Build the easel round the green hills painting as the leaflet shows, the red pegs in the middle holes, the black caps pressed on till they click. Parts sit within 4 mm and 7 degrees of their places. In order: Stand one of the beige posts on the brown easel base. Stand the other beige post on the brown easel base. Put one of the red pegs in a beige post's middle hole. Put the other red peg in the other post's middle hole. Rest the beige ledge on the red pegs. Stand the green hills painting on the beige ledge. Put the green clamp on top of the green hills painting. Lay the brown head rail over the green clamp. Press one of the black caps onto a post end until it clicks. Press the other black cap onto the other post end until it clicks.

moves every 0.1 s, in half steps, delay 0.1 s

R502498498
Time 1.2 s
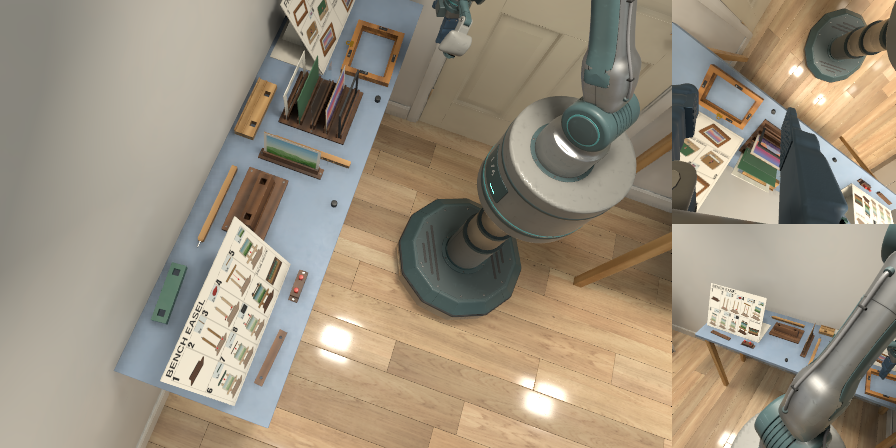C569 R601801501500600500506500400090e640663454

E507510
E525535
E550569
E570598
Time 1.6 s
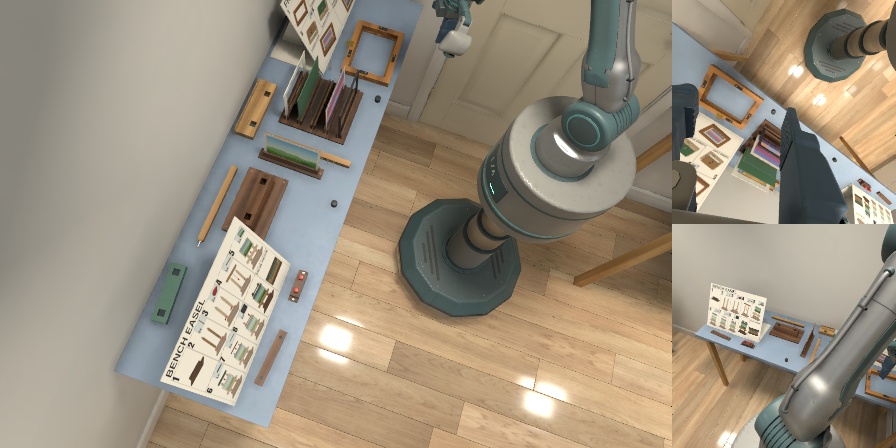C569 R601801501500600499506499400090e640663454

E579609
E571599
E550569
hold
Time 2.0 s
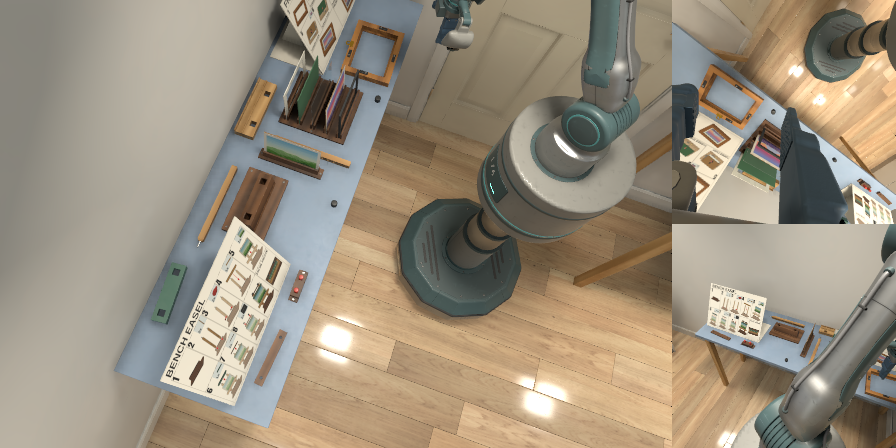C569 R601801501500600499506499400090e640663454

hold
hold
hold
hold
hold
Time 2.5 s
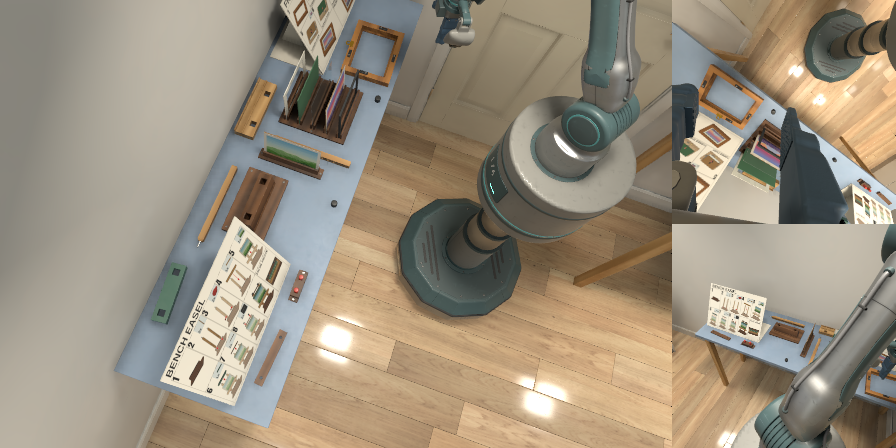C569 R601801501500600499506499400090e640663454

R499486488491504514460
R495476480482510525460
R495464474482512535460
R495462470485512536460
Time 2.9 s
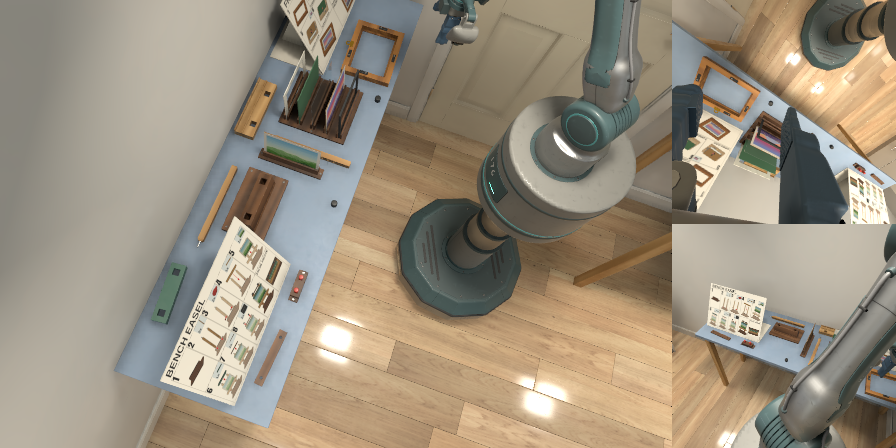C569 R600797498487599491501491400066e645661453

R496472478492508524470
R498486490
hold
hold
